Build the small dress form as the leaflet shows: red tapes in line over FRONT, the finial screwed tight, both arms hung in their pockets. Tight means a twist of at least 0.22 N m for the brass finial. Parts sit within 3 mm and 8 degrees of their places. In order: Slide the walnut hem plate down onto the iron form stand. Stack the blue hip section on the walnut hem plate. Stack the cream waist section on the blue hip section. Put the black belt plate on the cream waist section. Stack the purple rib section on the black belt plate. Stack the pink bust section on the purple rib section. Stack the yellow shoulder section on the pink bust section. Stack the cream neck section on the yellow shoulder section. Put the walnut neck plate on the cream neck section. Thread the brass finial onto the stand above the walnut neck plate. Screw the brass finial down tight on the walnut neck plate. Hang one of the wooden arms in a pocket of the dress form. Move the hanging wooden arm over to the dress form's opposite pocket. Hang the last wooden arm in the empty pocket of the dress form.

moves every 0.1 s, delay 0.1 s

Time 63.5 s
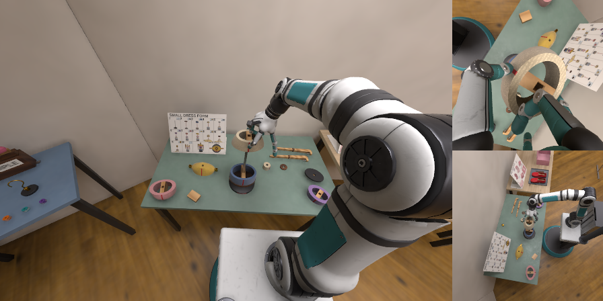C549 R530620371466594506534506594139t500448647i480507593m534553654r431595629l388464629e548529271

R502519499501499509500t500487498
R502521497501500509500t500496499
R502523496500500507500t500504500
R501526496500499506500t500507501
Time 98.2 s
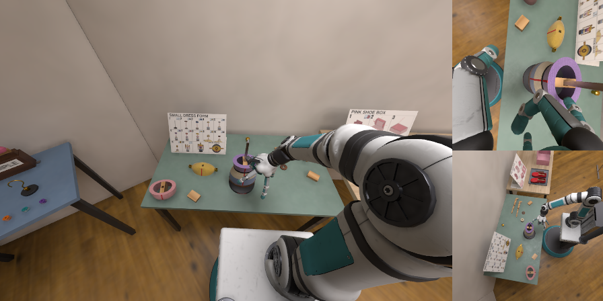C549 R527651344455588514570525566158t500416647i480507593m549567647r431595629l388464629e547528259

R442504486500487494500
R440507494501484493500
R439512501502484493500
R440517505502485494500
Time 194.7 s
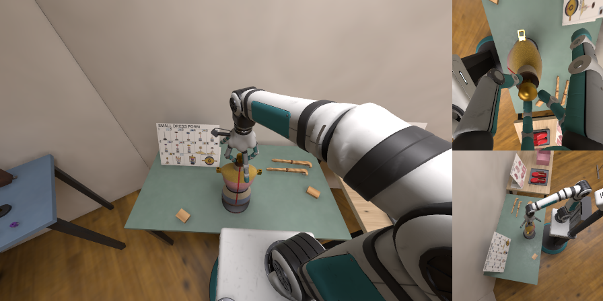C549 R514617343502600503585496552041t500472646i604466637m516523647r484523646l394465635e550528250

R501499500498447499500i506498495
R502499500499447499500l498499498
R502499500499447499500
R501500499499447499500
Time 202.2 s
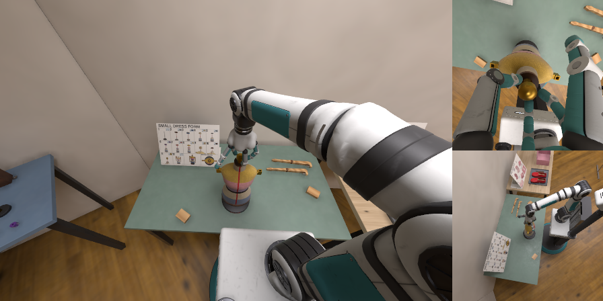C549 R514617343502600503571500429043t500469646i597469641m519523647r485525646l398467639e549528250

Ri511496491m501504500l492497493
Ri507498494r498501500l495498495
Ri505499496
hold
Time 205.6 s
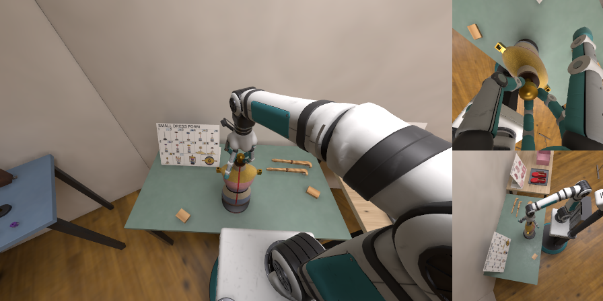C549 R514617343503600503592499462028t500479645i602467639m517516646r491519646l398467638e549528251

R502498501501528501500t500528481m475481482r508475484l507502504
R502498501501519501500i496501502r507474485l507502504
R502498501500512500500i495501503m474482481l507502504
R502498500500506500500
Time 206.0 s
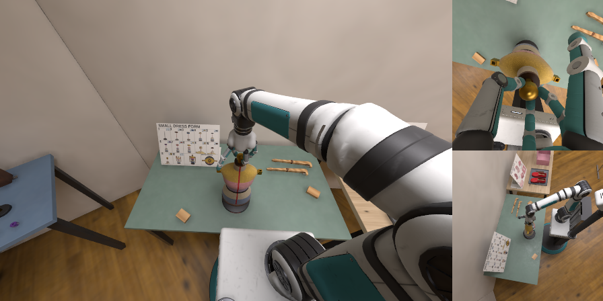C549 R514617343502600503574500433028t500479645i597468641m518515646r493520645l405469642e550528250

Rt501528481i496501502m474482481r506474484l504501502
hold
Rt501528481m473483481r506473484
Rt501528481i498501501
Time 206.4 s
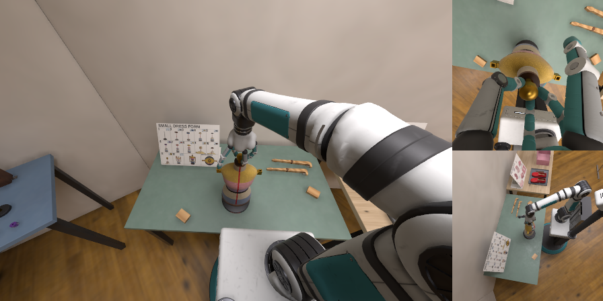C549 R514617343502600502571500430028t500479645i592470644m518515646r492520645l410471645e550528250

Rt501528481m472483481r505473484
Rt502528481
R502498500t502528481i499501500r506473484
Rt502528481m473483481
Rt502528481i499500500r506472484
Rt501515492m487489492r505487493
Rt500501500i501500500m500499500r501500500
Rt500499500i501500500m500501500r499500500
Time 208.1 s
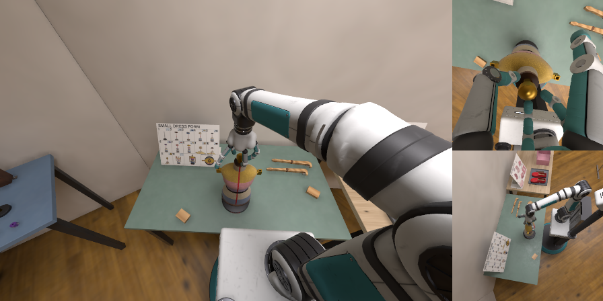C549 R514617343502600503571500429052t500465646i602467638m520526647r481528646l398467638e549528250

Ri507498494r499500500l493498494
Rm500501500
hold
Ri502499499
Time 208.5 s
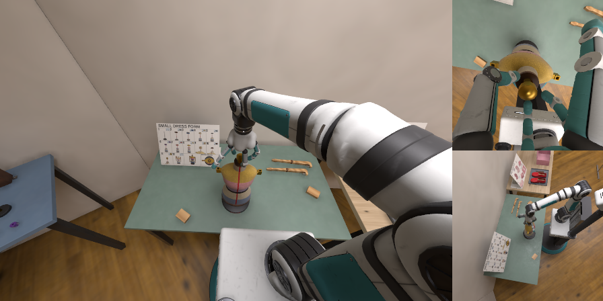C549 R514617343502600503571500429054t500465647i611464630m521528646r480528646l389464630e549528250

hold
R502495500t500504500m498498500r501498500
R501487499t500505500m497496500r502496500
R502477500t500505500
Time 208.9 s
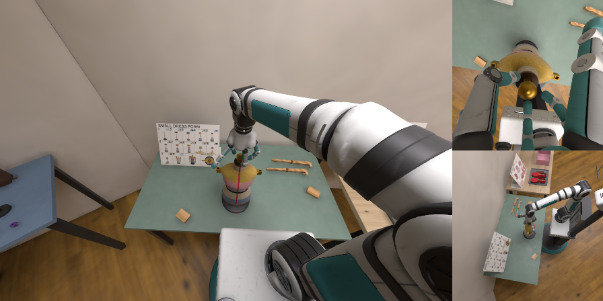C549 R514615343502600503571500429051t500467647i612464630m520527647r480527646l388464630e549528250

R504469501499501500500t500504500m497496500r503496500
R510473507498505501500t500503499m499498499r501499499
R519486517496511501500t500510496i499500501m495493497r505493497l503501503
R530503526494515501500t500501500i501500499m499499500r501499500l499500499
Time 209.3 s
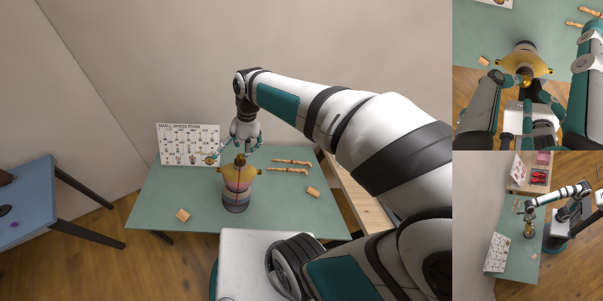C549 R516605346501600501567500426041t500473646i612464630m517523646r483524646l388464630e550529250

R537517531493517501500t500503499i500500499m498498499r502498499l501500501
R541526533493518501500t500495502i502500498m501502502r498502502l498499498
R542530532493517500500t500497501i503499497r499501501
R542533530494515500500
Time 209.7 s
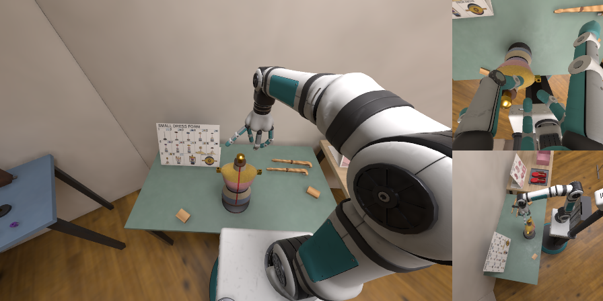C549 R534614360498599488544490411038t500473646i610465632m516522646r484522646l388463630e546529268

R542535529495513500500
R542536527495511499500
R542537526496510499500
R541538525497509499500
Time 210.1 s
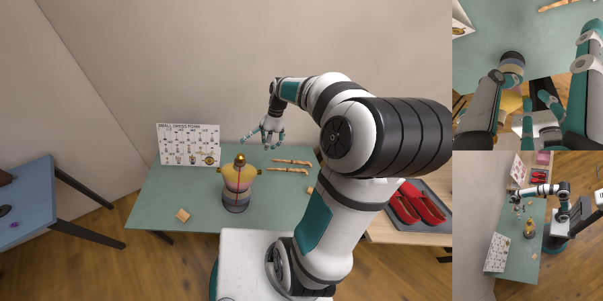C549 R549628370496598481529483406039t500473646i611464631m516523647r484522646l387463629e548533283

R541538523498509499500
R540539522499508499500
R540539522500507499500
R541539522501507499500
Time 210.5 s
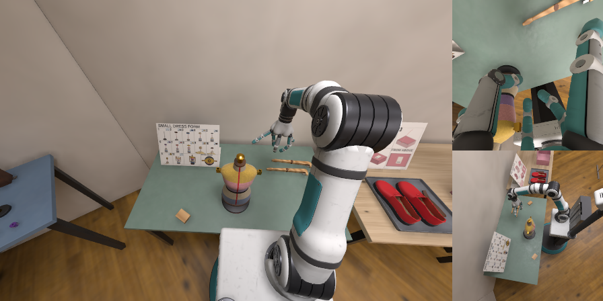C549 R566645381494597478517479404039t500473646i611464631m516523647r484522646l387463629e554541300

R541539521501506499500
R541540521502506498500
R540540520503506498500
R540539520504505498500
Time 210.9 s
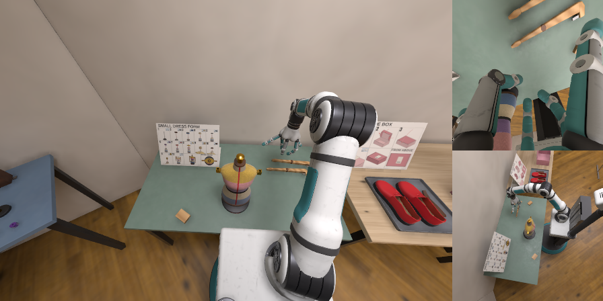C549 R584662390493598479506480402039t500473646i611464631m516523647r484522646l387463629e562552314

R541539520505505498500
R541540520505505497500
R540540520506505497500
R540539520506504497500
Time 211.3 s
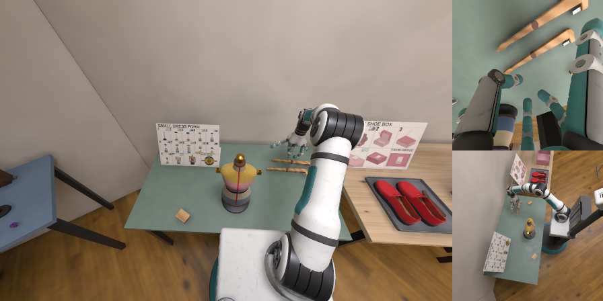C549 R603681400494599486497486401039t500473646i611464631m516522647r484522646l387463629e574570325

R540539520507504497500
R538537518507504496500
R534534516507504496500
R527526513507503496500
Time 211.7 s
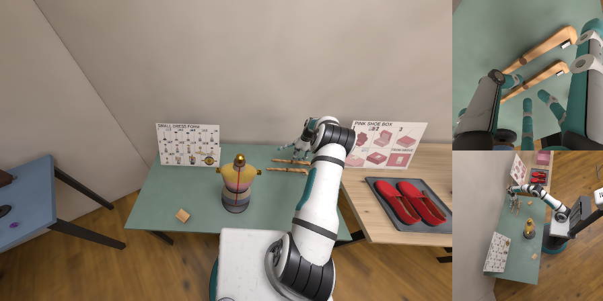C549 R618696407497600494491493401039t500473646i611464631m516523647r484522646l387463629e581582329

R518518509505502497500
R510509506503501498500
R504504503502500499500
R501500501
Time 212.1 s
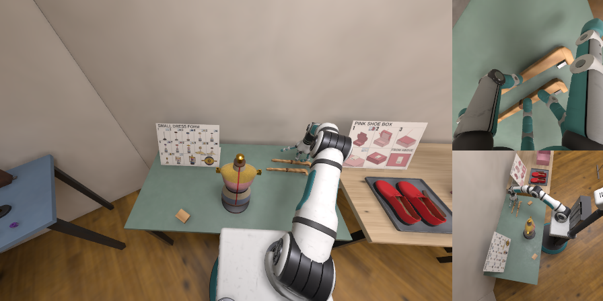C549 R625703411500600499488499401039t500473646i611464631m516522647r484522646l387463629e585591331

hold
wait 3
R499499499
R498498499
hold
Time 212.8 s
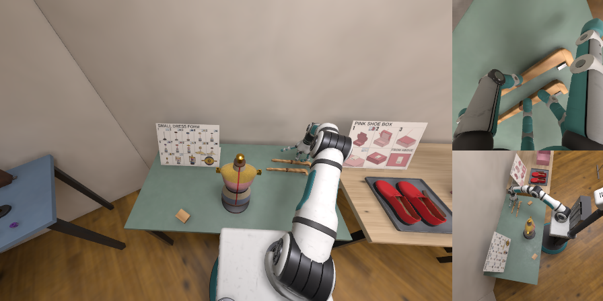C549 R625703411500600500489500401039t500473646i611464631m516522647r484522646l387463629e585591331

hold
hold
R499504499
R499509499
R500512498
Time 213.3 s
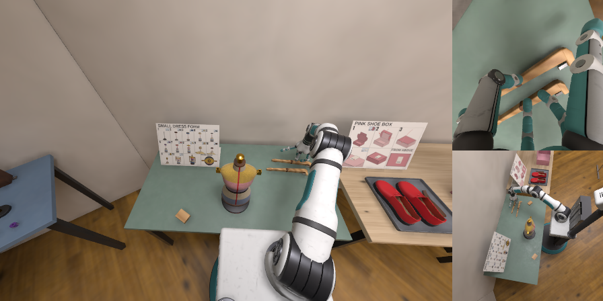C549 R625705411500600500489500401039t500473646i611464631m516522647r484522646l387463629e585591331

R500511498
R500511499
R500511500
R499511499
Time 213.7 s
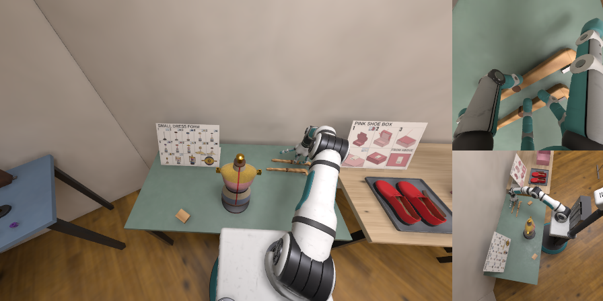C549 R625710411500600500489500401039t500473646i611464631m516522647r484522646l387463629e585595332

R499511498
R500511499
R500511499
R500510499
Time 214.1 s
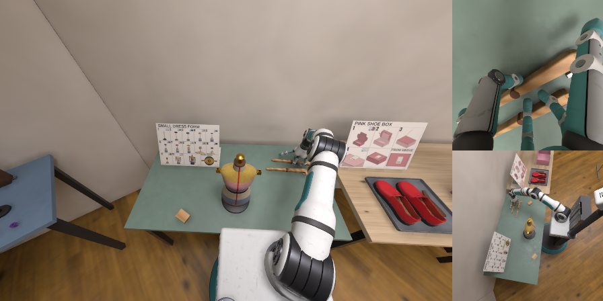C549 R625716410500600500489500401039t500473646i611464631m516523647r484522646l387463629e586599333

R500508500
hold
R499501499
hold
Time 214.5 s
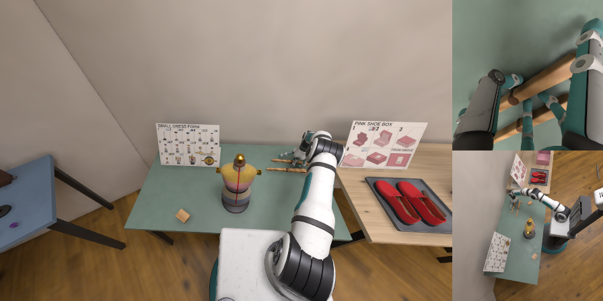C549 R625718411500600500489500401039t500473646i611464631m516523647r484522646l387463629e586601333

hold
R500499499t500501501i502499498m499498500r501500501
Rt500504501m497495500r502497501
Rt500505500r503496500
Rt500506500i501500499m496495500r503495500
Rt500506500m496495500r504495500
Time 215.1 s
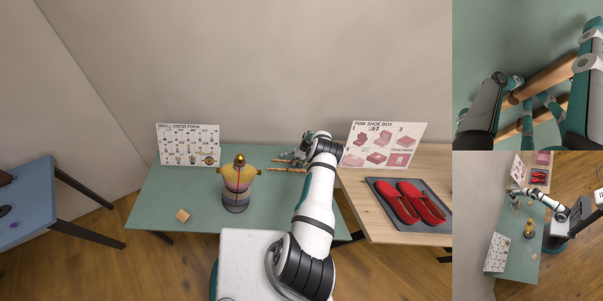C549 R625718411500600500489500401031t500477647i613463629m514518647r486520647l387463629e586601333

Rt500506500m496495500r503496500
Rt500501499m496495499r504495499
Rm500499499r504495500
Rr503495500
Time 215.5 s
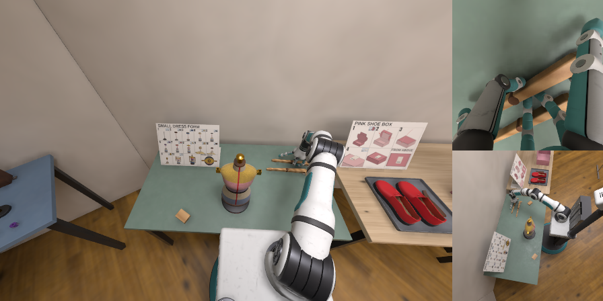C549 R625718411500600500489500401022t500479647i611464631m511515648r489515647l387463629e586601333

Rt500509496m496494496r502496497l501500501
Rt500521489i499500501m489485491r508488491l505502504
Rt500530480i496501504m484478483r513480483l506502505
R500497499t500531478i493502506m485476482r515477481l506502505
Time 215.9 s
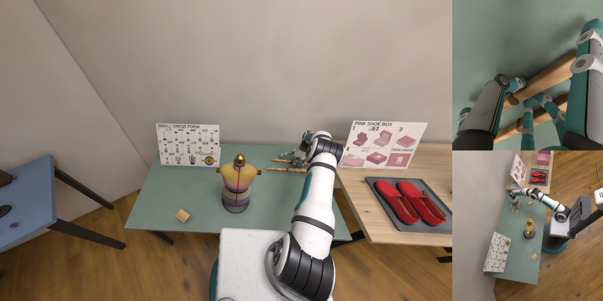C549 R625718411500600500489500401018t500481646i611464631m507514646r492513646l390464632e586601333

R500489499i493502506m488476482r513477481l506502505
R500479499501499499500i493502505r513477482l506502505
R501466498502496497500i495502504m489476483r512477482l506502504
R502456496504492494500m490475483l506502504
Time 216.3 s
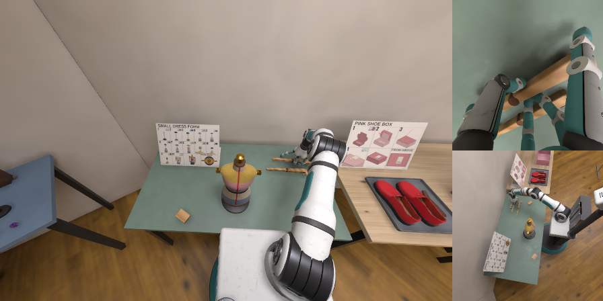C549 R625713410501600501490501401016t500482646i602467638m506514645r493513645l397466637e585598333

R505455492507484488500i496501502l506502504
R508460488510477483500i498501501l507502504
R508465486512474482500i499500501m491475483r511477482l507502504
R508467485512473482500i496501502l506502503
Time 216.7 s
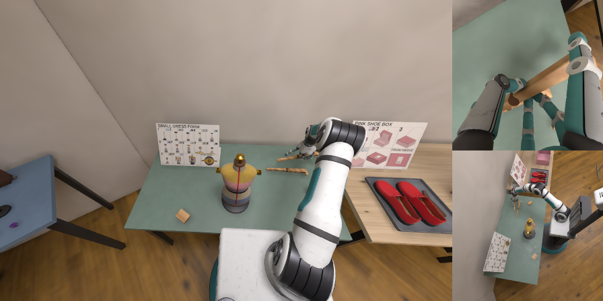C549 R629694407520596519523514404016t500482646i599468640m506513645r493513645l406469643e580570323

R509470485513473482500i496501502r511476482l505502502
R509472485513474483500
R508478487512480486500i497501501m492474482r510476482l502501501
R506483490510485490500i496501502
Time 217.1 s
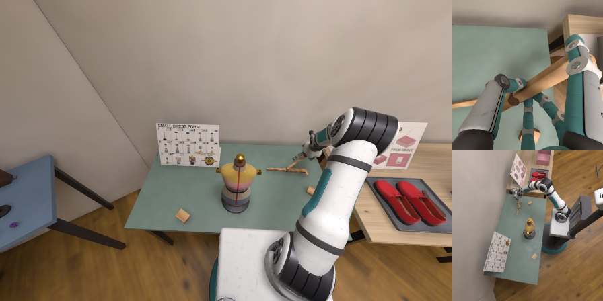C549 R632683402531585542557520420016t500482646i595469643m506513645r493513645l411471645e578558314

R504487492508487493500
R505487492508488492500i496502502r509476482
R508483488512485489500
R511477484518481485500m493474483r509476483
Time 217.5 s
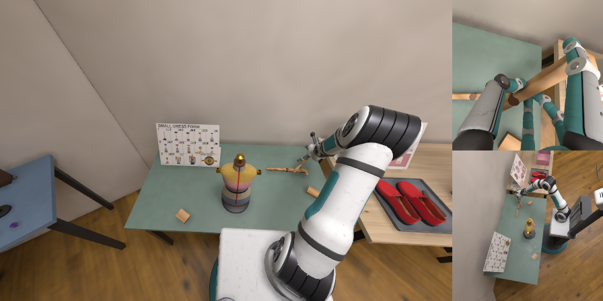C549 R635675399531572562577520439016t500482646i590471645m507513645r492512645l411471645e580552305

R512475480521479484500
R511475480522480485500
R511476480524481485500
R511476480526483485500m494474483r508476483
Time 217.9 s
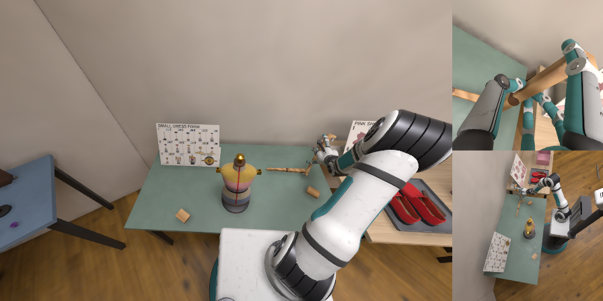C549 R640664392521541589594515470016t500482646i589471645m507513645r492512645l411471645e589552298

R511477479525485486500
R510479480523487487500
R507483484519491490500
R504489489514494493500t499531478m495473484r507476484
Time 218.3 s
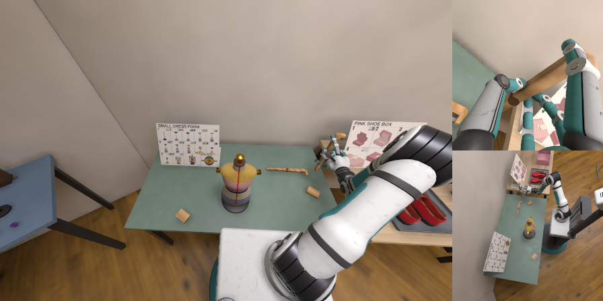C549 R643655385510510599599504490016t500482646i589471645m507513645r492512645l411471645e598557296

R502494494508497496500
hold
R499498499501500500500
Rt499531478m496473484r506475484
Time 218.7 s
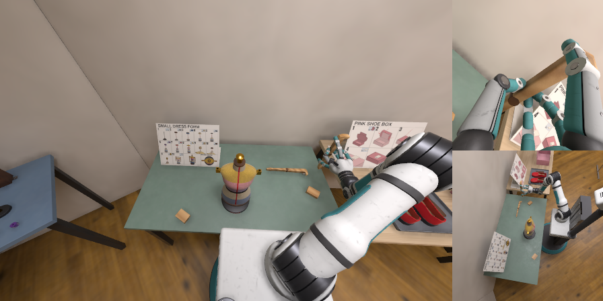C549 R644653383506500600600500494016t500481646i589471645m507513646r492512645l411471645e603561295

hold
B499502500
B496506500
B492512500
R498498498t499531478m497473484r505475485 B487518500
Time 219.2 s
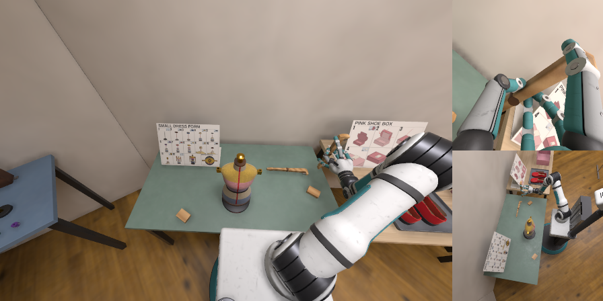C549 R643653383506500600600500494016t500481646i589471645m507513646r492512645l411471645e603561295

B484524500
B481529500
B478533500
B475537500
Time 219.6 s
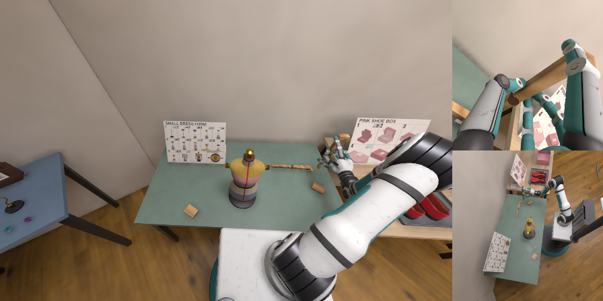C549 R643653383506500600600500494016t500481646i589471645m507512646r492512646l411471645e603561295

Rt499531477m498473484r504475484 B472541500
B469545499
B467549499
B466551500
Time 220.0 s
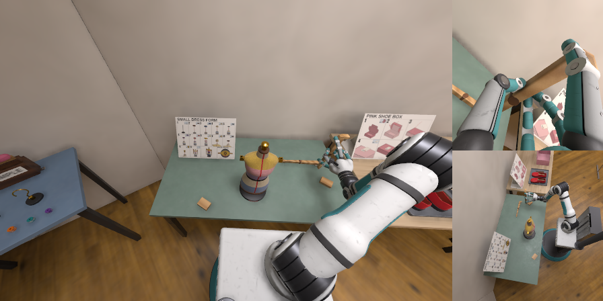C549 R643653383506500600600500494016t500481646i589471645m507512646r492512645l411471645e605561296

Rt499531477m499473484r503476484 B464553500
B463555500
B463556500
Rt499532477m500473485r502476486 B462556500
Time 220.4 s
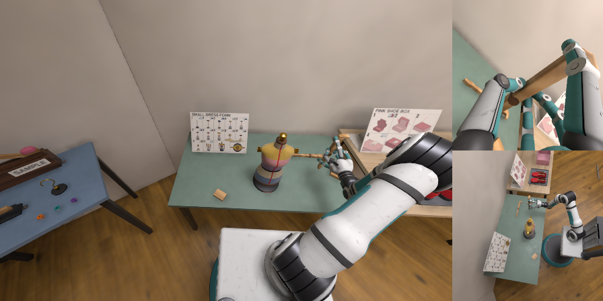C549 R644653383506500600600500494016t500481647i589471645m508512645r492512645l411471645e606561297

B462556500
B463555500
B464554499
B465552499
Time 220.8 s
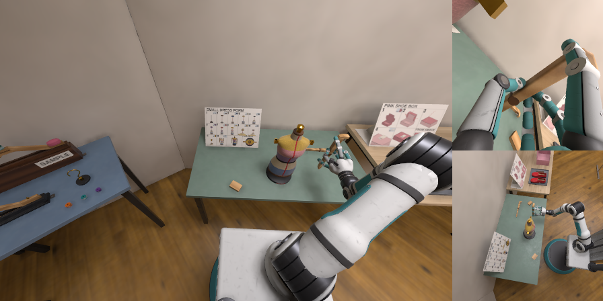C549 R644653383506500600600500494016t500481647i589471645m508512645r492512645l411471645e606561297

B466550500
Rt499532477m501473485r501476486 B468547500
B471544500
B473540500
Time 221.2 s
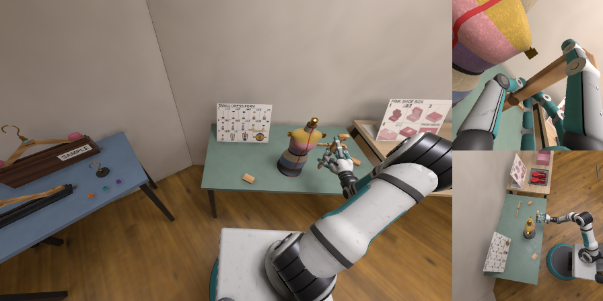C549 R644653383506500600600500494016t500481647i589471645m508512645r492512645l411471645e606561297

B476536500
B479531500
Rt499532476m502473485r500476486 B483526500
B486520500
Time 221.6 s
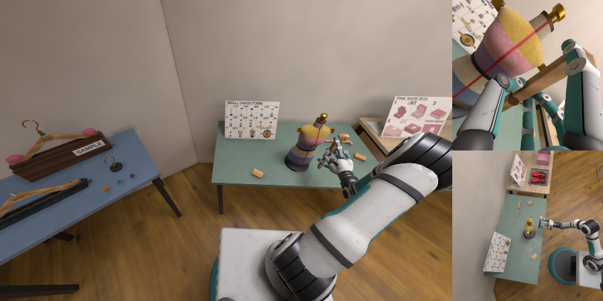C549 R644653383506500600600500494016t500481647i589471645m508512645r492511645l411471645e604561295

B490515500
B493510500
Rt499532477m503473486r499476487
Rt499532476
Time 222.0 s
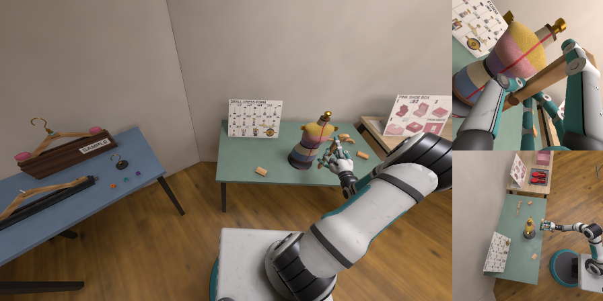C549 R644653383506500600600500494016t500481646i589471645m508512645r492511645l411471645e604561295

hold
hold
hold
hold
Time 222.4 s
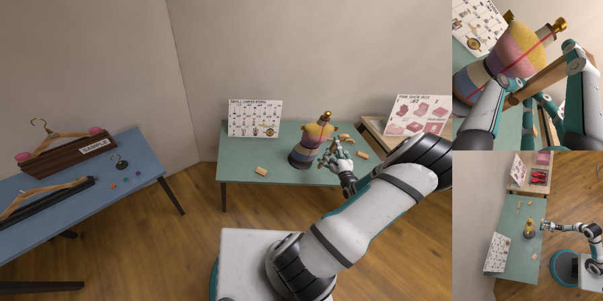C549 R644653383506500600600500494016t500481646i589471645m508512645r492511645l411471645e603561295

hold
Rt499533476m504473486r498476487
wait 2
R491498498
R482497497500499500500
R470496498499498501500t499533476m505473486r497476487
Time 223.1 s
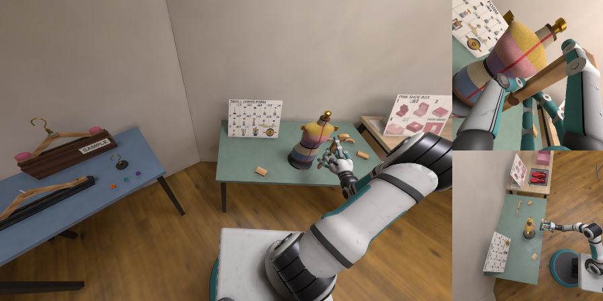C549 R642653383506500600600500494016t500481646i589471645m508512646r492511645l411471645e603561295

R461495501499498501500
R453495508499497501500
R448497516499495501500
R451500526500495501500
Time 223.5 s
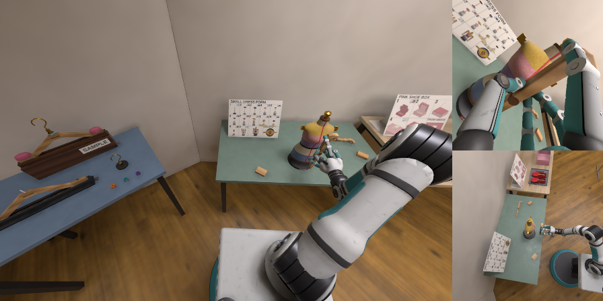C549 R627652384503502600600501497016t500481646i589471645m508512645r492511645l411471645e596556297

R456503534502495501500
R465505542t499533476m506473487r496476488
R473506546503499500500
R484504545503501500500
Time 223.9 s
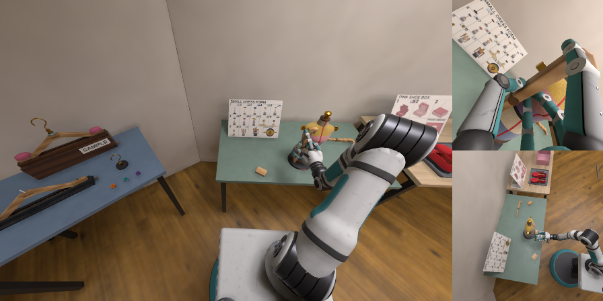C549 R609653398497501600600503503016t500480646i589471645m508512646r492511645l411471645e588558307

R494503540502503501500
R501500529501504501500
R503499518
R504498508500502500500
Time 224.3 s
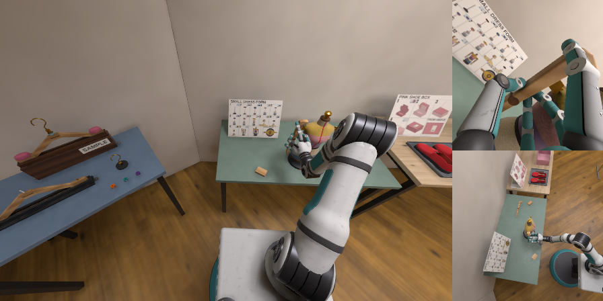C549 R604655415500497600600503500016t500481646i589471645m508512646r492511645l411471645e583563316

hold
R501498500500501500500
hold
hold
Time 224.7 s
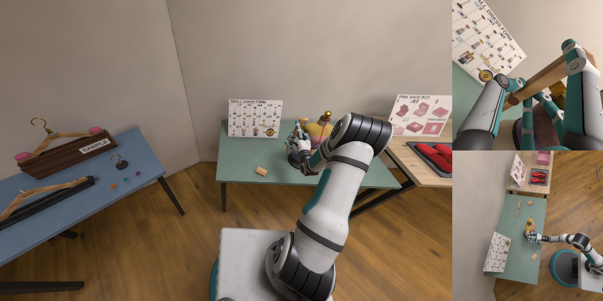C549 R605654418502497600600503498016t500481646i589471645m508512646r492511645l411471645e582564317

hold
Rt499533476
Rt499533476
Rt499533476
Rt499533476
R500500499t499533476
R500504499t499533476
R501508499500501500500t499533476
R501509499t499533476
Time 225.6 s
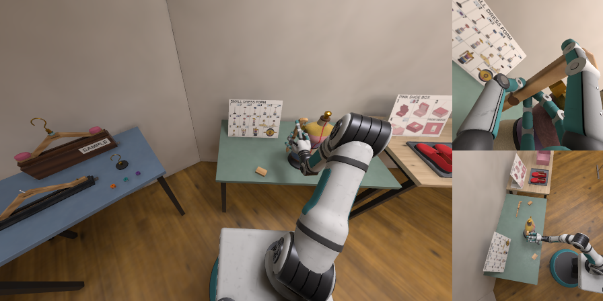C549 R605655418502498600600503498016t500481646i589471645m508512646r492511645l411471645e582565318

R500507499t499533476
R500505499t499533476
R500505499t499533476
R499507499t499533476
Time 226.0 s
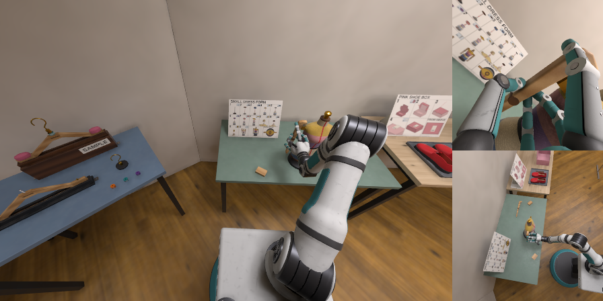C549 R606659418503498600600503497016t500481646i589471645m509512646r492511645l411471645e583567319

R499508499t499533476
R500508499t499533476
R500507499t499533476
R500504499t499533476
